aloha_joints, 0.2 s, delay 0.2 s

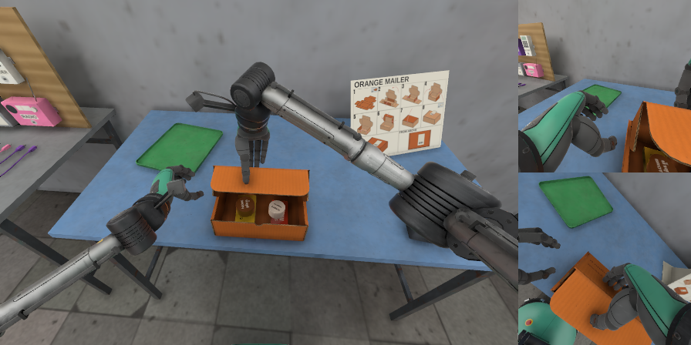R joints 66 13 -60 87 49 -101 58, 480 28 211, -38 1 -92, 92 4 -38, 68, tips 15 7 125, 21 90 126, 4 89 125, -12 86 122, -27 87 109. L joints 5 51 -32 126 -13 -51 109, 489 169 153, 54 -45 -71, -80 -52 -28, 46, tips 15 -16 124, 21 -77 125, 4 -77 125, -13 -78 122, -27 -80 109. Torso joints 327. Base. Head 0 43. Camera 105 0 585, 70 -1 -71, -1 -100 0
[0.082, 0.893, -0.561, 2.202, -0.231, -0.882, 1.903, 0.48, 0.015, -0.016, 0.124, 0.021, -0.077, 0.125, 0.004, -0.077, 0.125, -0.013, -0.078, 0.122, -0.027, -0.080, 0.109, 1.154, 0.220, -1.047, 1.526, 0.852, -1.766, 1.004, 0.71, 0.015, 0.007, 0.125, 0.021, 0.090, 0.126, 0.004, 0.089, 0.125, -0.012, 0.086, 0.122, -0.027, 0.087, 0.109, 0.327, 0.000, 0.000, 0.000, -0.008, 0.743]

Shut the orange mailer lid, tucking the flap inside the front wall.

[0.512, 1.018, -0.815, 2.010, 0.386, -0.708, 1.260, 0.63, 0.015, -0.010, 0.124, 0.021, -0.084, 0.125, 0.004, -0.084, 0.125, -0.013, -0.085, 0.122, -0.027, -0.086, 0.109, 1.153, 0.220, -1.047, 1.526, 0.853, -1.766, 1.004, 0.70, 0.015, 0.007, 0.125, 0.021, 0.089, 0.126, 0.004, 0.088, 0.125, -0.012, 0.085, 0.122, -0.027, 0.086, 0.109, 0.327, 0.000, 0.000, 0.000, -0.008, 0.743]
